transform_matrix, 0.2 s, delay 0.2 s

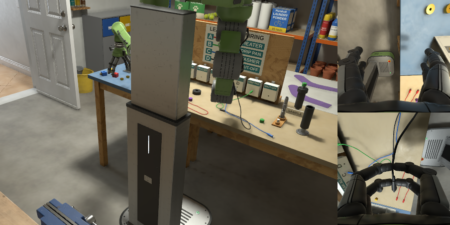R 354 -92 176, 24 0 -97, -97 0 -24, 0, tips 18 -7 131, 18 6 131, -18 10 129, -18 -11 129. L 234 589 129, 0 0 -100, 100 -6 0, 126, tips 18 74 147, 18 -74 147, -18 -74 147, -18 74 147. Base. Camera -1010 -685 746, 73 51 -46, 60 -80 5
right matrix: 0.000 -0.970 0.244 0.354 -1.000 0.001 0.003 -0.092 -0.003 -0.244 -0.970 0.176; gripper: 0.000; thumb: 0.018 -0.007 0.131; index: 0.018 0.006 0.131; middle: -0.018 0.010 0.129; ring: -0.018 -0.011 0.129
left matrix: 0.065 0.998 0.000 0.234 0.998 -0.065 0.002 0.589 0.002 0.000 -1.000 0.129; gripper: 0.126; thumb: 0.018 0.074 0.147; index: 0.018 -0.074 0.147; middle: -0.018 -0.074 0.147; ring: -0.018 0.074 0.147
base: 0.000 0.000 0.000

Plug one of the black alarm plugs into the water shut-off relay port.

right matrix: 0.096 -0.936 0.338 0.441 -0.995 -0.101 0.004 -0.094 0.031 -0.337 -0.941 0.223; thumb: 0.018 0.011 0.117; index: 0.018 -0.020 0.109; middle: -0.018 -0.013 0.112; ring: -0.018 0.013 0.112
left matrix: 0.065 0.998 0.000 0.235 0.998 -0.065 0.002 0.589 0.002 0.000 -1.000 0.129
